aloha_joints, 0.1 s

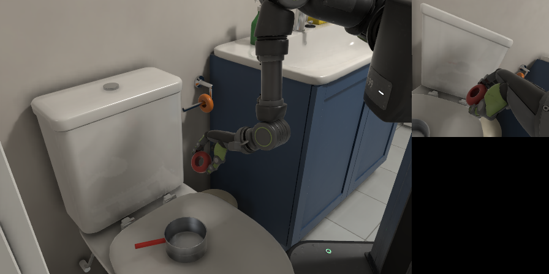R joints 115 -10 21 113 57 69 18, 471 -94 177, 49 2 -87, 51 -82 27, 49, tips 16 17 113, 26 83 113, 7 83 114, -12 48 56, -26 45 51. Torso joints 605. Camera 434 637 674, 4 -86 -50, -100 -4 -1
[2.002, -0.167, 0.364, 1.978, 0.993, 1.198, 0.307, 0.59, 0.016, 0.017, 0.113, 0.026, 0.083, 0.113, 0.007, 0.083, 0.114, -0.012, 0.048, 0.056, -0.026, 0.045, 0.051, 0.605]

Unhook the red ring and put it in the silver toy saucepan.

[1.932, -0.167, 0.451, 1.846, 1.002, 1.172, 0.213, 0.42, 0.018, 0.033, 0.110, 0.025, 0.075, 0.114, 0.006, 0.078, 0.114, -0.012, 0.048, 0.055, -0.025, 0.046, 0.051, 0.606]
